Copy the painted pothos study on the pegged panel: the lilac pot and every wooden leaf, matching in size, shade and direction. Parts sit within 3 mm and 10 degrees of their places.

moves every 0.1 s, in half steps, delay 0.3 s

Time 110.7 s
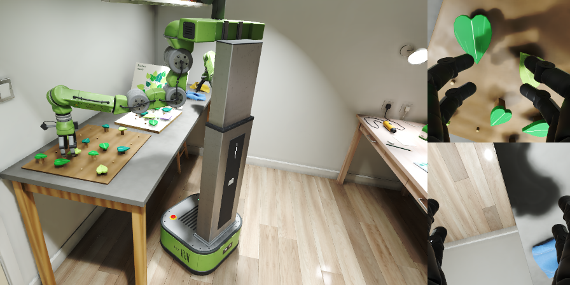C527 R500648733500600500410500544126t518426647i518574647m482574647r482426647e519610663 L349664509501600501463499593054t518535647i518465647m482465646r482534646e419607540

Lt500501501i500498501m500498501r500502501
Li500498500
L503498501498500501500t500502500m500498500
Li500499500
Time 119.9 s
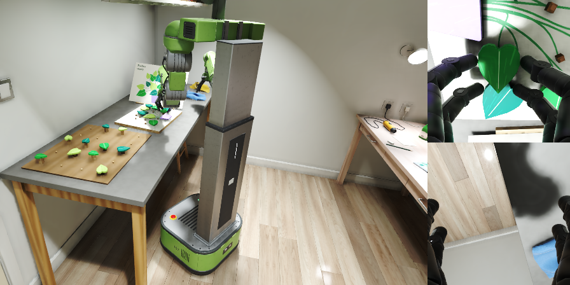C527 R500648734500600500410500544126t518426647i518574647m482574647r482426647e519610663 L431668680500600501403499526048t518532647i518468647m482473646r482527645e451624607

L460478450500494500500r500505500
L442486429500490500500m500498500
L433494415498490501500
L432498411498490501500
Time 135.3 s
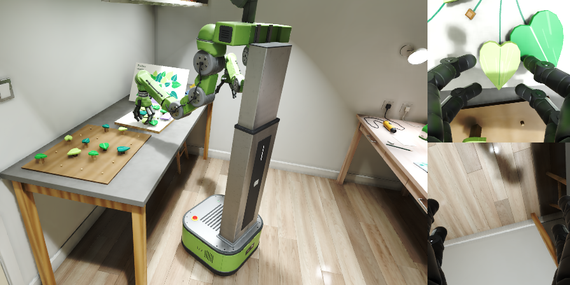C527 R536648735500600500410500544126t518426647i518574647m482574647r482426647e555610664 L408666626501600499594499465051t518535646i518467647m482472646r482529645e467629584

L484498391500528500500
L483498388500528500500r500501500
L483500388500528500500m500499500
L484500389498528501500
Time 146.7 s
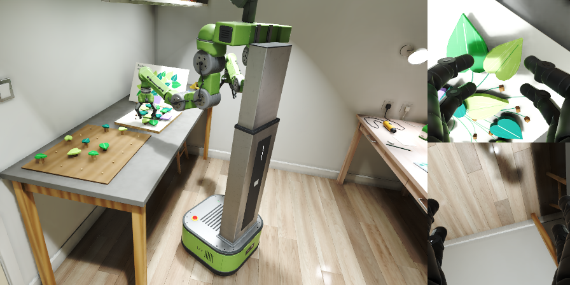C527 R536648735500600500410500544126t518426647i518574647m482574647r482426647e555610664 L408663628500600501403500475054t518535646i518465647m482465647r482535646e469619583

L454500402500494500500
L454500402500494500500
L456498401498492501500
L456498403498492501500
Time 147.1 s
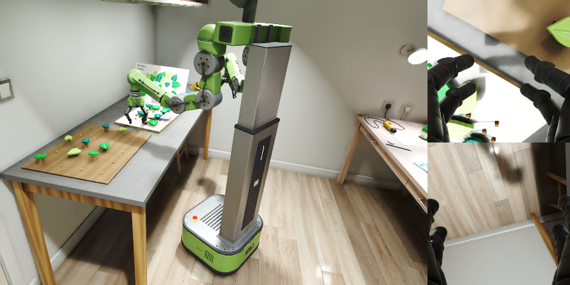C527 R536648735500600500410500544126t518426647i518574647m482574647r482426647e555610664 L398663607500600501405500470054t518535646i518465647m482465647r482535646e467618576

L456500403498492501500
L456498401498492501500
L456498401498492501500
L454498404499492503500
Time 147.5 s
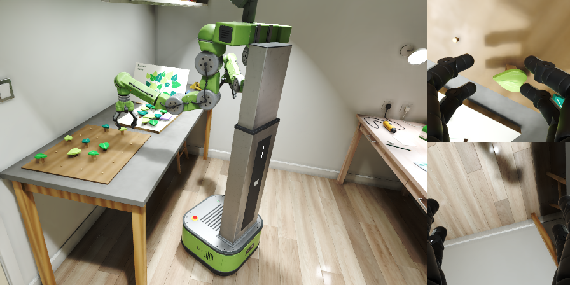C527 R536648735500600500410500544126t518426647i518574647m482574647r482426647e555610664 L389663586500600501407501464054t518535646i518465647m482465647r482535646e462617569

L457500405499492503500
L461502410498494501500
L465502421500494500500t500499500i500501500m500501500r500499500
L474506443t500497500i500505499m500506499r500495499
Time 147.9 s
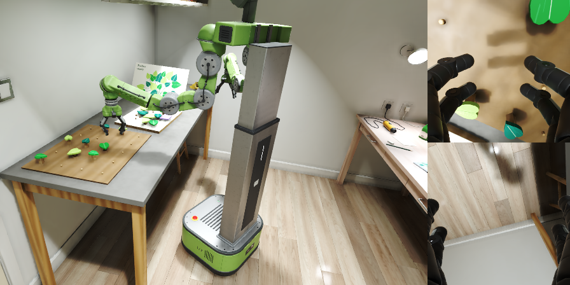C527 R536648735500600500410500544126t518426647i518574647m482574647r482426647e555610664 L379664565500600500409500459054t518535646i518465647m482465647r482535646e455615563

L487508467499498503500t500499500i500501500m500501500r500499500
L497506486t500497500i500505500m500504500r500496500
L501500497t500500501i500499501m500498501r500502501
Lt500501500
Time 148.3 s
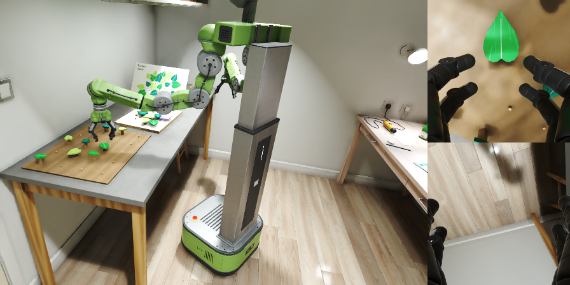C527 R535648735500600500410500544126t518426647i518574647m482574647r482426647e555610664 L373665552501600501410501456050t518533646i518468646m482468646r482532646e449613558

Lm500498500r500502500
Li500499500
hold
L503498501
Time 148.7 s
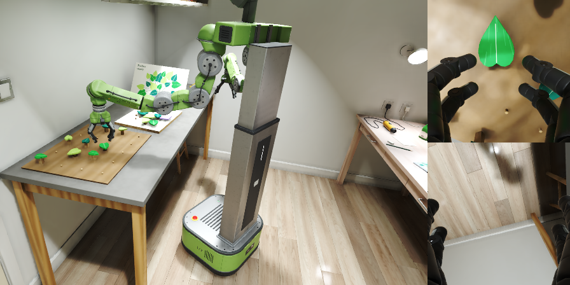C527 R536648735500600500410500544126t518426647i518574647m482574647r482426647e555610664 L373665552500600500410500456051t518534646i518467647m482467647r482533646e449613558

hold
L503498501
L503498501
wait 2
L505502496500494500500
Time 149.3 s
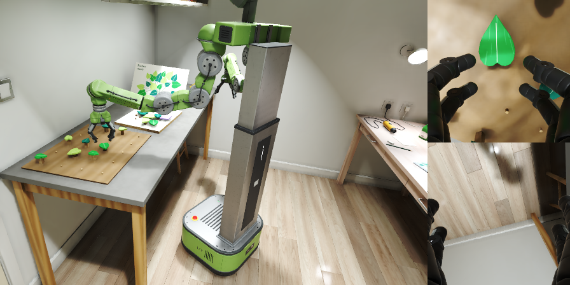C527 R536648735500600500410500544126t518426647i518574647m482574647r482426647e555610664 L373665553500600500410500456051t518534646i518467647m482466647r482534646e449613558

L509508495500490500500
L507522496
L503532497t500498500i500503500m500503500r500497500
L502526499t500495500i500506500m500505500r500495500
L502512499m500505500
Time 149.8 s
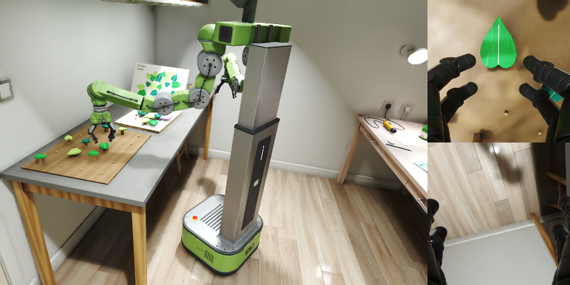C527 R536648735500600500410500544126t518426647i518574647m482574647r482426647e555610664 L374667552500600500412500452051t518534646i518467647m482466647r482534646e450615558

L502504499t500495500m500504500r500496500
Lt500498500i500504499m500503500
Li500506498m500504499r500496499
Lt500496499i500508498m500505499r500495499
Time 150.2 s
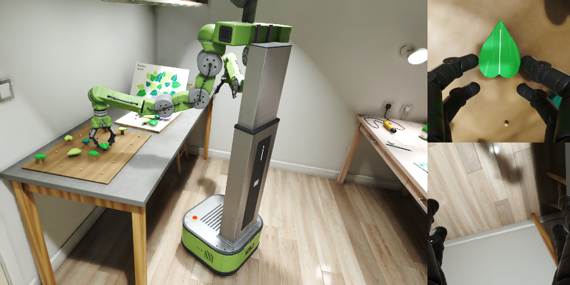C527 R536648735500600500410500544126t518426647i518574647m482574647r482426647e555610664 L374672552500600500412500452043t518530646i518471647m482471647r482529646e450616558

hold
Li500506499
L502490499
L503480501
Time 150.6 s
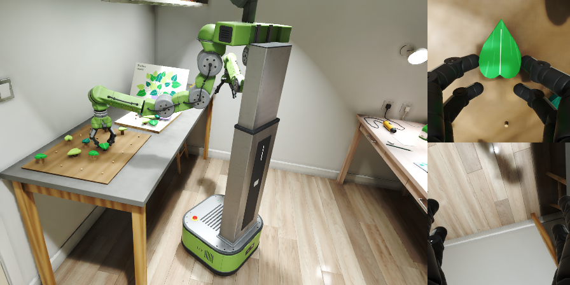C527 R536648735500600500410500544126t518426647i518574647m482574647r482426647e555610664 L374672552500600500412500452042t518530647i518472646m482475646r482525646e450616558

L504460505500502500500
L506444517500506500500
L512442542500516500500
L519454568500528500500
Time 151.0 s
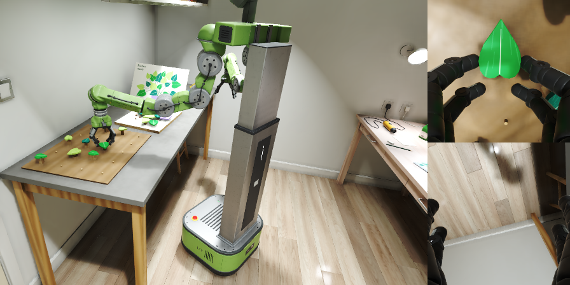C527 R536648735500600500410500544126t518426647i518574647m482574647r482426647e555610664 L374669552500600500412500452042t518530646i518472646m482477646r482523646e450615558

L523472581499536498500
Re501502502 L523488587499538498500e515486533
L524498589502538499500
L525500591502538499500
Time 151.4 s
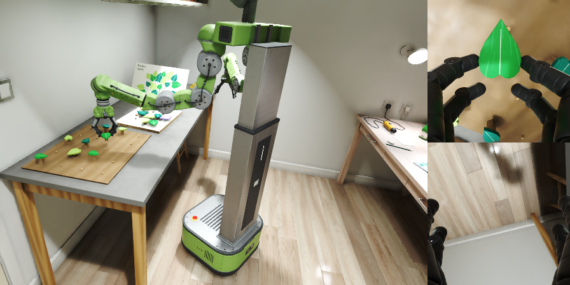C527 R536648735500600500410500544126t518426647i518574647m482574647r482426647e555610664 L376658562499600500406499466042t518530646i518472646m482477646r482523646e453612563

L526500588502538499500
L524498589500538500500
L524498589500538500500
L524498589502538499500
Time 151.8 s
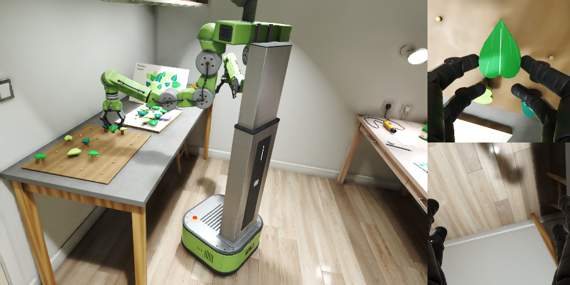C527 R536648735500600500410500544126t518426647i518574647m482574647r482426647e555610665 L381658582500600500400500494042t518530646i518472646m482477646r482523646e456611570

L524498589502538499500
L523498587502538499500
L523498587502538499500
L525500586500538500500
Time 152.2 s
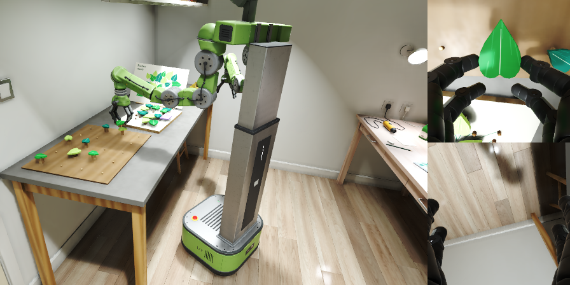C527 R536648735500600500410500544126t518426647i518574647m482574647r482426647e555610664 L386658601500600500402500522042t518530646i518472646m482477646r482523646e457610577

L524498589501538502500
L524498589502538499500
L524498589502538499500
L525498586503538501500
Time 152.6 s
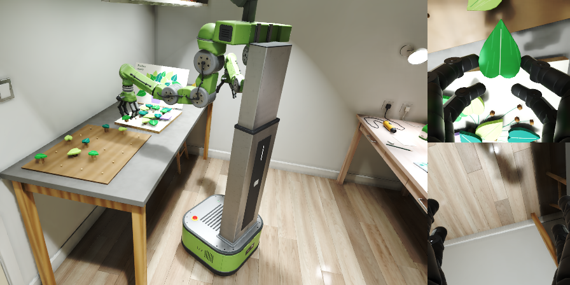C527 R536648735500600500410500544126t518426647i518574647m482574647r482426647e555610664 L391658620500600499413501548042t518530646i518472646m482477646r482523646e457608585

L525498586503538501500
L523500587502536499500
L521510581502534499500
L519522569503530501500
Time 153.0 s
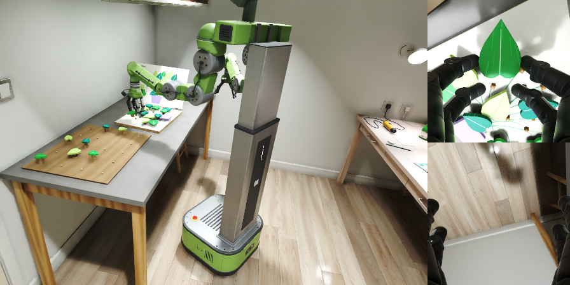C527 R536648735500600500410500544126t518426647i518574647m482574647r482426647e555610664 L396658640500600499430500571042t518530646i518472646m482477646r482523646e456605595

L513528544503520501500
L506526519503510501500
L503516501
hold
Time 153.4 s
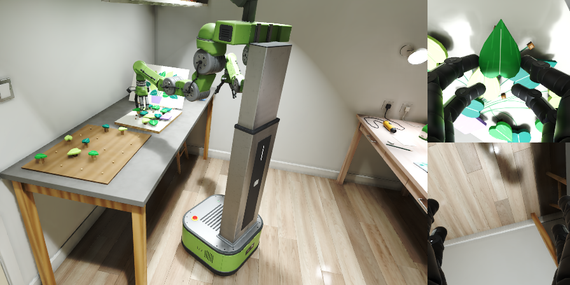C527 R536648735500600500410500544126t518426647i518574647m482574647r482426647e555610664 L400662656500600499449501586042t518530646i518472646m482477646r482523646e455603604

hold
hold
L499500498
hold
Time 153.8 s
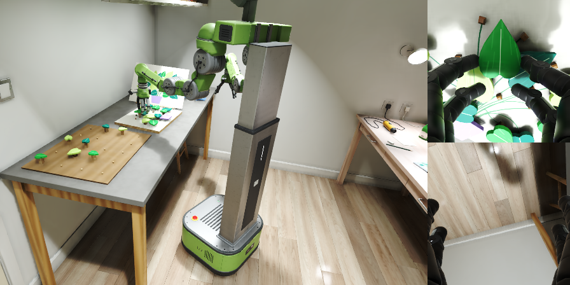C527 R536648735500600500410500544126t518426647i518574647m482574647r482426647e555610664 L400664658500600500451500587042t518530646i518472646m482477646r482523646e456604604

L501502497499500503500
L502506495
L502510495497500503500
L503510497499500503500
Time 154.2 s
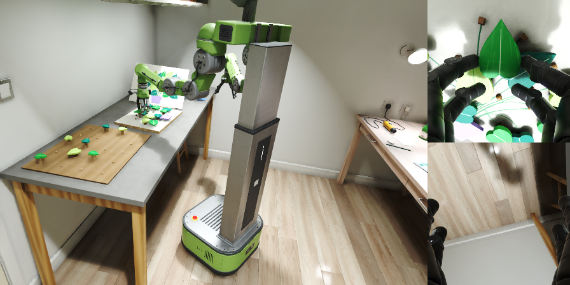C527 R536648735500600500410500544126t518426647i518574647m482574647r482426647e555610664 L400665658500600500451500587042t518530646i518472646m482477646r482523646e456605604

L502508499
L501508497
L501508497
L501510497
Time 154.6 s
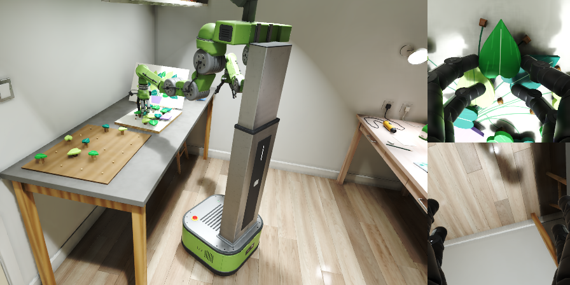C527 R536648735500600500410500544126t518426647i518574647m482574647r482426647e555610664 L400667657498600499451500587042t518530646i518472646m482477646r482523646e457606604

L501508497
L501506497
hold
hold
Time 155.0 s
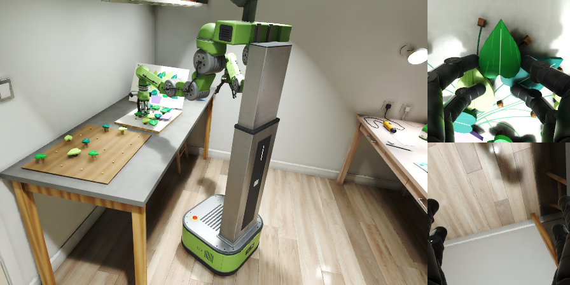C527 R536648735500600500410500544126t518426647i518574647m482574647r482426647e555610664 L400668657498600499451500587042t518530646i518472647m482477645r482523645e457606603

L501504497t500498500i500503500
L501502497t500501500i500501500
Li500499500m500499500r500501500
Lt500502500i500499500m500498500r500502500
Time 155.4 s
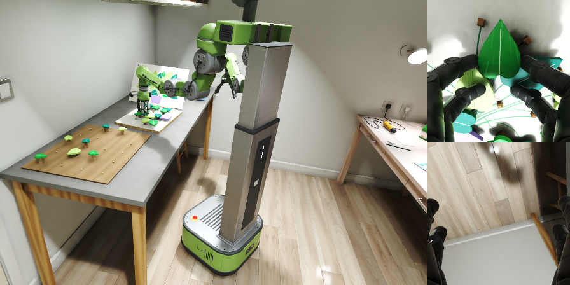C527 R536648735500600500410500544126t518426647i518574647m482574647r482426647e555610664 L400668657498600499451500587042t518530646i518471647m482477645r482523645e456606604

L501500497t500503500i500498500m500497500r500503500
L501498497t500504500i500497499m500496500r500505500
L501492497t500504500m500495500r500505500
L500484494t500501500i500498500
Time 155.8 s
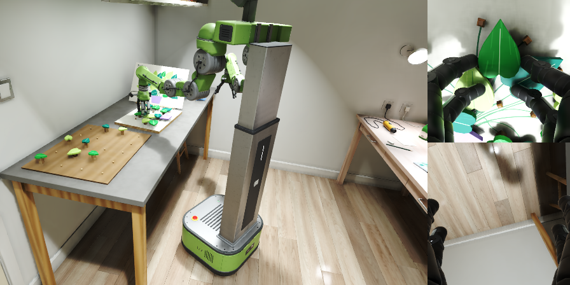C527 R536648735500600500410500544126t518426647i518574647m482574647r482426647e555610664 L400668657498600499451500587046t518532646i518470647m482476645r482524645e457606604

L496476482500498500500t500501500i500497500m500493501r500506501
L488474464500496500500m500494501r500506501
L476480436500492500500i500498500m500495501r500505501
L465490410500490500500
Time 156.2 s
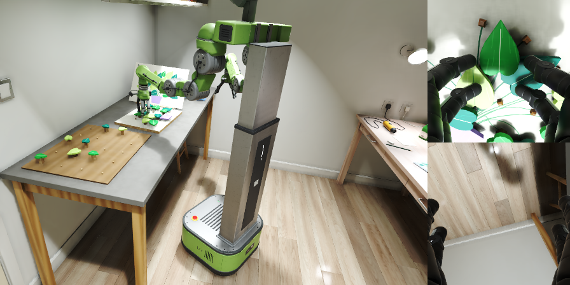C527 R536648735500600500410500544126t518426647i518574647m482574647r482426647e555610664 L400666656498600499450500587052t518535646i518467646m482471645r482529645e457606603

L461496397499488498500m500498500r500502500
L459498393499488498500
L460500395500488500500m500499500
L463500397500488500500
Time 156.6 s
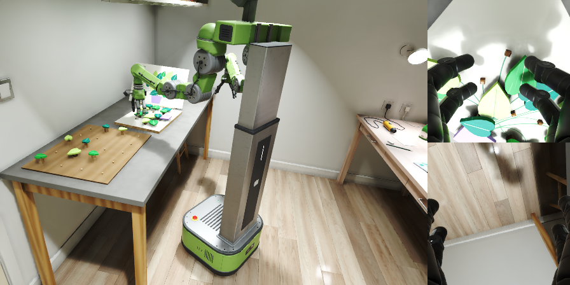C527 R536648735500600500410500544126t518426647i518574647m482574647r482426647e555610664 L393663639498600499444500583054t518535646i518465646m482466646r482534646e456608594

L463500397499488498500
L460498395497488499500
L461500397498488501500
L461498397500488500500
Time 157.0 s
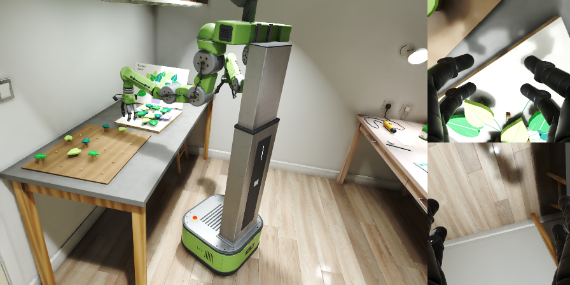C527 R536648735500600500410500544126t518426647i518574647m482574647r482426647e555610664 L385663617499600500437499578054t518535646i518465646m482465646r482535646e454609583

L460498395500488500500
L460498395500488500500
L461500397498488501500
L461498397498488501500
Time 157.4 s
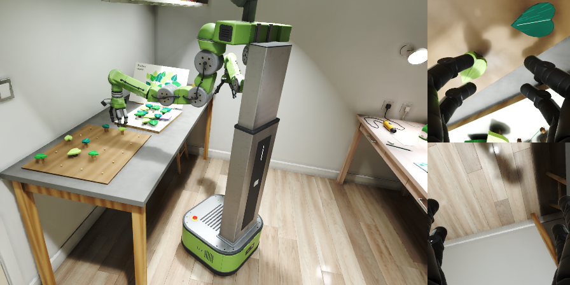C527 R536648735500600500410500544126t518426647i518574647m482574647r482426647e555610664 L376663595499600500430500572054t518535646i518465646m482465646r482535646e451609575

L463498397500488500500
L463498397500488500500
L461498397498488501500
L461498397498488501500
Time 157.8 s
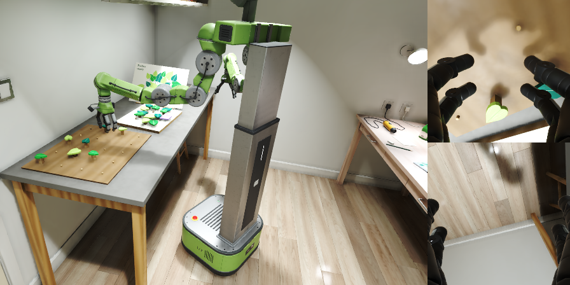C527 R536648735500600500410500544126t518426647i518574647m482574647r482426647e555610664 L368663573500600500424500565054t518535646i518465646m482465646r482535646e444606566

Re499502503 L463498397500488500500e459464455
L463498398501488502500
L463498405499488503500
L469502415499490503500
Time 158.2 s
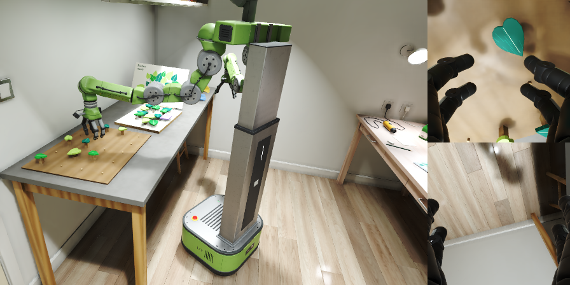C527 R536648735500600500410500544126t518426647i518574647m482574647r482426647e555610665 L359663551501600500419501559054t518535646i518465646m482465646r482535646e436600557

L477504440499492503500
L488508466
L495504487
hold
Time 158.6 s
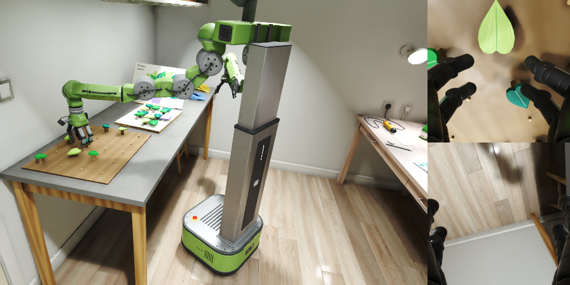C527 R535648734500600500410500544126t518426647i518574647m482574647r482426647e555610665 L352664533501600500415500552054t518535646i518465646m482465646r482535646e427593548

hold
hold
L504508501500498500500
L504520501
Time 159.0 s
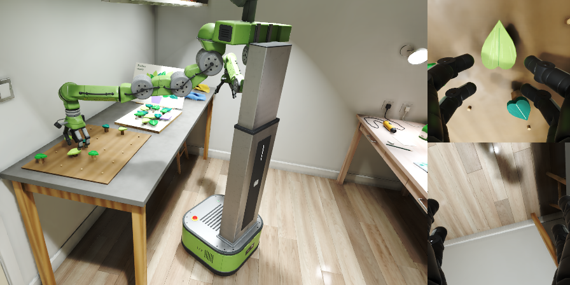C527 R536648735500600500410500544126t518426647i518574647m482574647r482426647e555610665 L351665532500600500414500552054t518535646i518465646m482465646r482535646e427592547

L503526501
L503522501t500498500i500503500m500502500r500498500
L503514501t500495500i500505500m500505500r500495500
L504508501
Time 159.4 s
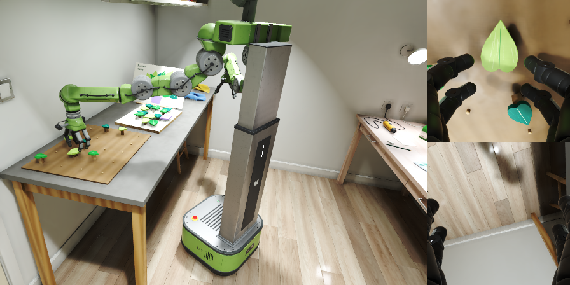C527 R536648735500600500410500544126t518426647i518574647m482574647r482426647e555610665 L351669532500600500414500551054t518535646i518465646m482465646r482535646e426593547

L503502501t500495500i500505500m500505500r500496500
L503500501t500496500i500504500m500504500r500496500
Li500504499m500504499r500496499
Li500505499m500503499r500496499
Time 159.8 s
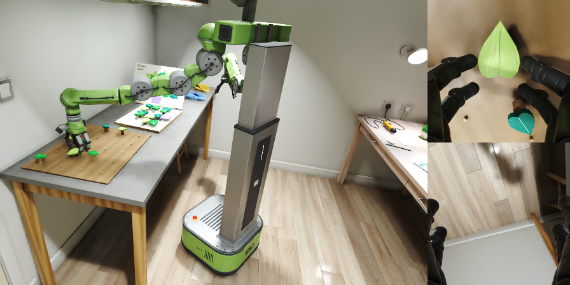C527 R536648735500600500410500544126t518426647i518574647m482574647r482426647e555610665 L351672532500600500414500551044t518530646i518470646m482470646r482531646e426594547

Lt500496499i500507499m500504499r500496499
Li500506499m500503500r500497500
L504490499
L504480501
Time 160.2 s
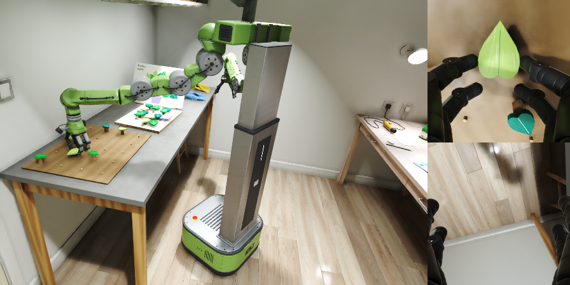C527 R536648735500600500410500544126t518426647i518574647m482574647r482426647e555610665 L351672532500600500414500551042t518529647i518471646m482474645r482526645e426594547

L506458506500502500500
L510442516500504500500
L519440542500512500500
L533454571500522500500
